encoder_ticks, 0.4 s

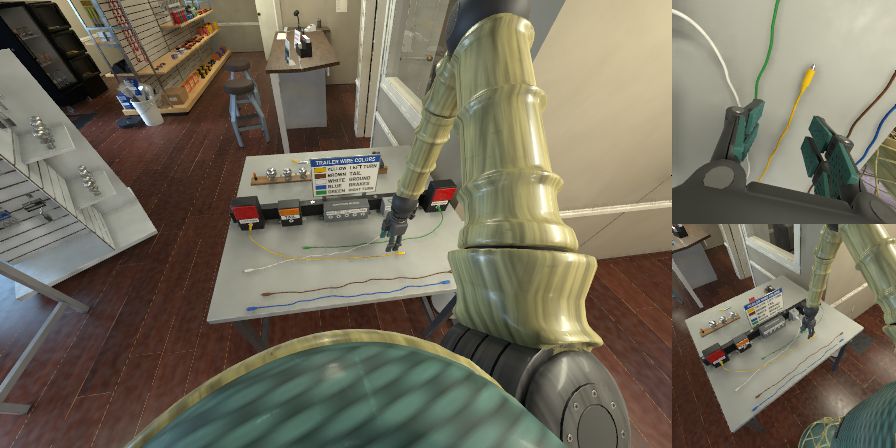R joints 126 27 -16 115 11 -5 63, 565 -491 86, 6 3 -100, -97 25 -5, 60. Torso joints 845. Base. Camera 121 -35 843, 61 -29 -74, -43 -90 0
3486,2350,1868,3356,2173,1989,2765,60,845,0,0,2048

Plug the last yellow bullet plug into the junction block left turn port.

3458,2357,1840,3337,2158,1977,2812,60,846,0,0,2048
